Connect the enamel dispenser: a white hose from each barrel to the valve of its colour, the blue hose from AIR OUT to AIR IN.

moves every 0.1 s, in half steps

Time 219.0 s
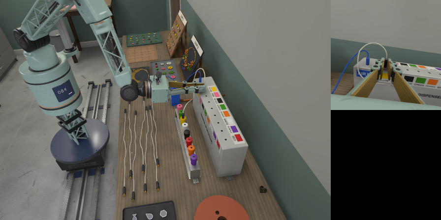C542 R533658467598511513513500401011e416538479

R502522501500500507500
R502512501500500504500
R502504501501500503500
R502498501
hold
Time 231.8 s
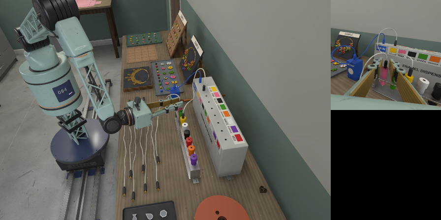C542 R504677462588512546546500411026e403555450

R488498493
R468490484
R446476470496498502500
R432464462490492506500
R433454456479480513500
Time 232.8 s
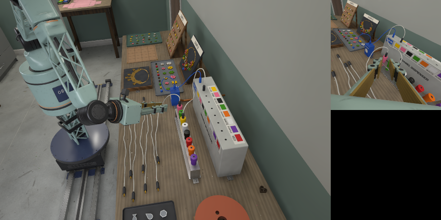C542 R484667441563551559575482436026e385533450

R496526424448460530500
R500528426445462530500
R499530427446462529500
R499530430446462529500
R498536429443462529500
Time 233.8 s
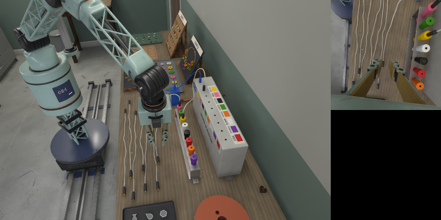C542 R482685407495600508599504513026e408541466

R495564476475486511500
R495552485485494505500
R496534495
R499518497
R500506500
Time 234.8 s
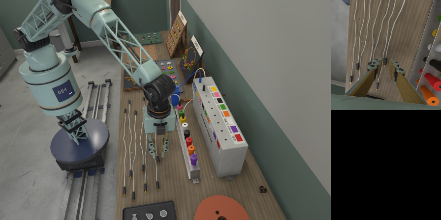C542 R480699403490599496598510518026e413547467

R495536497
R497528498500498500500
R497518501
R500512500
R500504500
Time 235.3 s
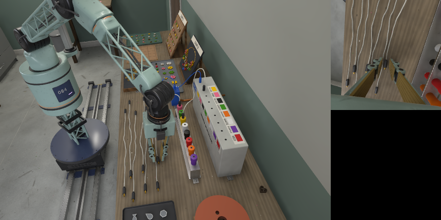C542 R480705402490599496598510519026e414551465

hold
R500500500500500500474
hold
hold
hold
hold
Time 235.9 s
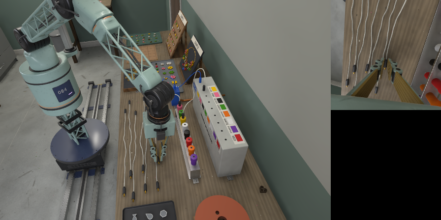C542 R480705402490599496598510519012e414551465

hold
hold
hold
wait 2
R500474500
R500446500501502498500
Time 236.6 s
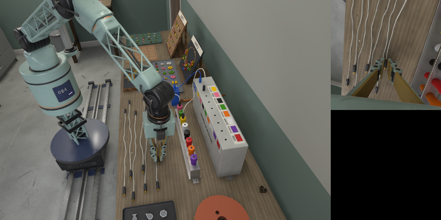C542 R480703402490599496598510519011e414550466

R500414504510510494500
R502406508520518489500
R505400515535528479500
R509400524547534472500
R514406536554538467500
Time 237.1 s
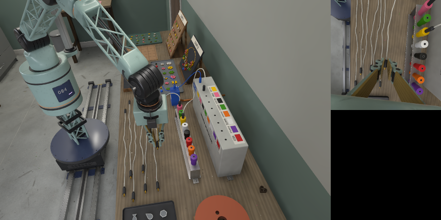C542 R481679406504599515600496501011e403537463

R519410546555540465500
R523418555555542465500
R526424562556542463500
R536432565555542462500
R542438566553540464500
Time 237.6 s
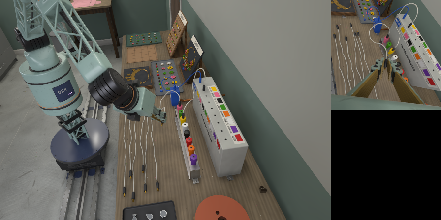C542 R487658421543578546588476459011e387527457

R552448565552540466500
R558458564552538466500
R567470560551538465500
R572480556548538466500
R579488555547538467500
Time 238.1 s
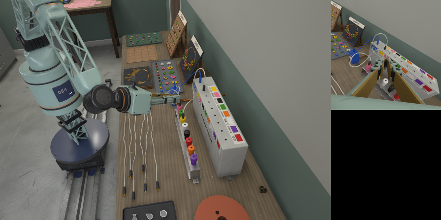C542 R503648437577539550560480423011e387528456

R582496555547538467500
R582502550543536470500
R585512550538532474500
R582520546528524479500
R574526536514514488500
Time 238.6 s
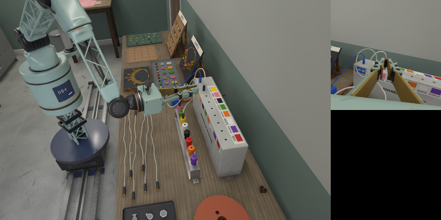C542 R525649450594505533533499406011e404541461

R558526524506506494500
R544524516
R527518509
R513510505
hold
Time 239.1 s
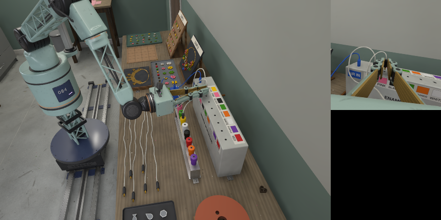C542 R535653455595502531531501405011e412548464

R500502500500502500500
hold
hold
R500508500
R500514500
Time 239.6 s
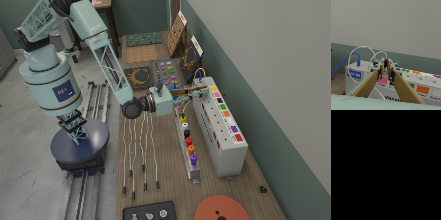C542 R535654455595502530530501405011e412548464

R500518500
R500516500
R500518500
R500522500498500503500
R502528501499500506500
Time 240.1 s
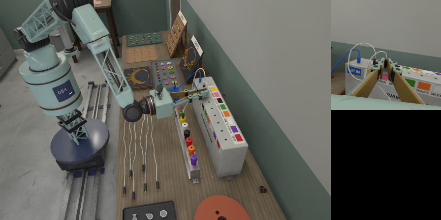C542 R535657455595501531531500405011e413552463

R502532501498500508500
R502536501
R502532501498500508500
R502534501
hold
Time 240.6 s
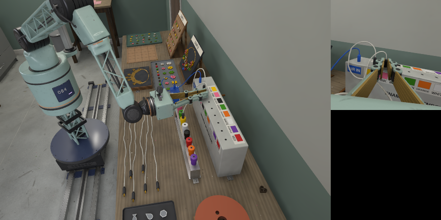C542 R535659455595501531531500405011e414553463

hold
R502522501499500506500
R502512501500500504500
R502504501501500503500
R500498500
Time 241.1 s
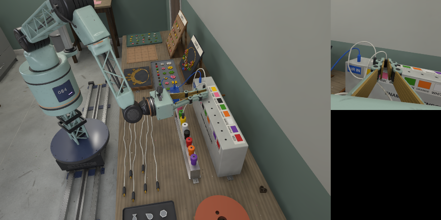C542 R535659455595501531531500405011e414553463

R500498500502500501500
hold
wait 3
R500498500500500500515
hold
hold
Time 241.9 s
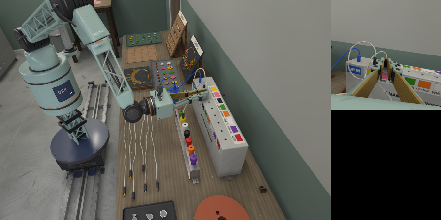C542 R535659455595502531531501405011e413552463

hold
hold
hold
R488496497
R465490489
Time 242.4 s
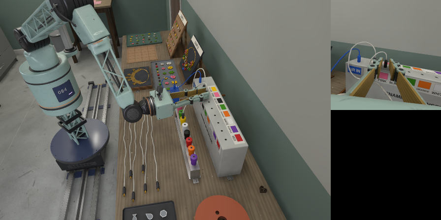C542 R534658455595501531531501405026e413552463

R438482480497500501500
R420476474494496503500
R409474470486488508500
R403474464475480515500
R406480454465472524500
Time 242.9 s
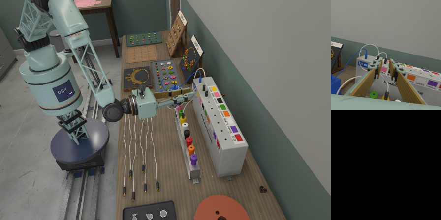C542 R514653448593509535535493407026e398539457

R412490444458466529500
R427506427453464533500
R441520415450466533500
R457532407450466533500
R468540405450468533500
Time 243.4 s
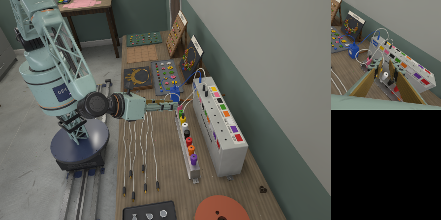C542 R496655429574548548564473429026e383529452

R475544404450468533500
R477542408449470532500
R476544407447470531500
R476544410447470531500
R477544408447470531500
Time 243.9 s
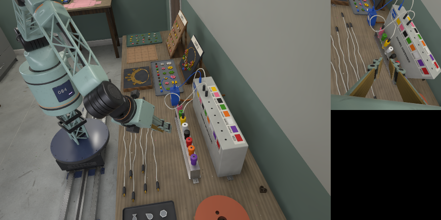C542 R488666405543582538589470464026e388535451

R477546408447470531500
R478548411447470531500
R477550412447470531500
R479556418448470530500
R483564425452474527500
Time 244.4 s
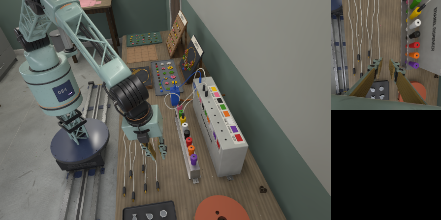C542 R482679383513599507599487501026e398543454

R487568439461480523500
R493572457473488514500
R495564469483494509500
R497552482
R502536492
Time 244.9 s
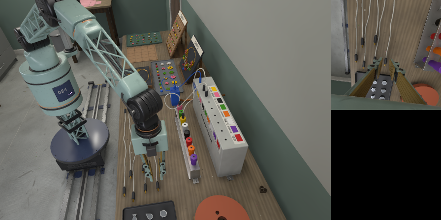C542 R480695372501599490599500513026e405553453

R502518497496500500500
R501506498
R500500500
hold
hold
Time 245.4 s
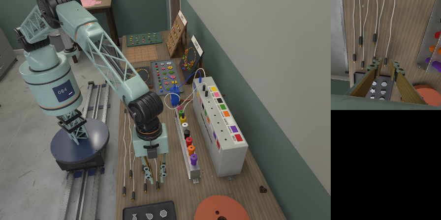C542 R480697371501599488599500513026e406554454

R499516497
R500530496
R501536494
R500526496
R499518497
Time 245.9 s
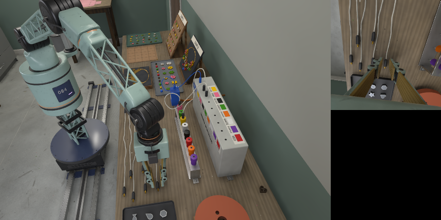C542 R480704370501599488599500513026e407559452

R500512500500500500474
R500504500
hold
hold
hold
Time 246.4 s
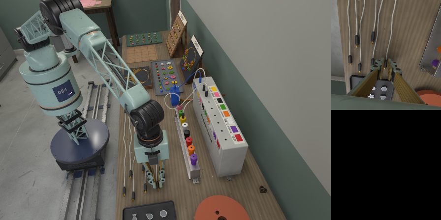C542 R480705370501599488599500513012e407560452

hold
R500496500
R500474500501500498500
R500450500505502496500
R501426503516512489500
